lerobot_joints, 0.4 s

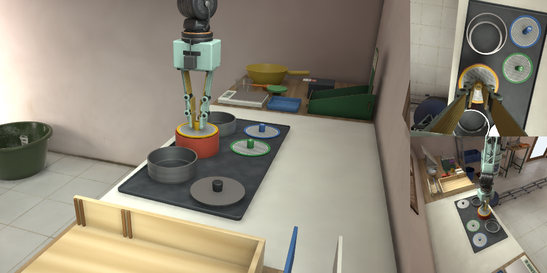R joints 36 55 96 0 28 -36, 698 -480 98, 0 0 -100, 0 -100 0, 20. Torso joints 253. Base. Camera -283 -877 487, 86 33 -39, 36 -93 1
{"j1.pos": 35.7, "j2.pos": 55.1, "j3.pos": 96.5, "j4.pos": 0.2, "j5.pos": 28.4, "j6.pos": -36.0, "grip.pos": 12, "t1.pos": 253.0, "forward.pos": 0.0, "left.pos": 0.0, "turn_left.pos": 0.0}

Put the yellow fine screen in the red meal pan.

{"j1.pos": 35.7, "j2.pos": 57.3, "j3.pos": 96.2, "j4.pos": 0.1, "j5.pos": 26.3, "j6.pos": -35.9, "grip.pos": 0, "t1.pos": 253.0, "forward.pos": -0.1, "left.pos": 0.1, "turn_left.pos": 0.0}
